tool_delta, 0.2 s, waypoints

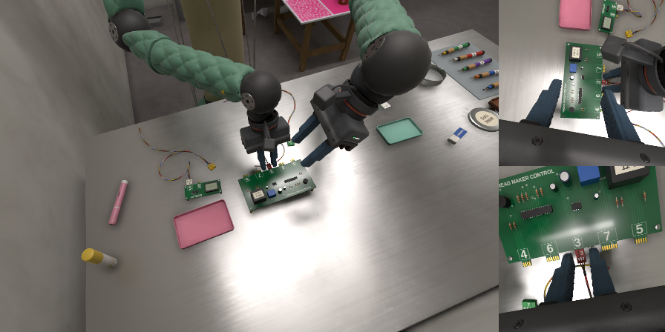R 26 563 355, 9 97 -24, -94 1 -34, 19. L 91 415 293, -52 84 -11, -21 0 98, 50. Camera 596, -4 85 53, 100 4 0

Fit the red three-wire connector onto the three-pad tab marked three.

R500500498500500500505 L500500500
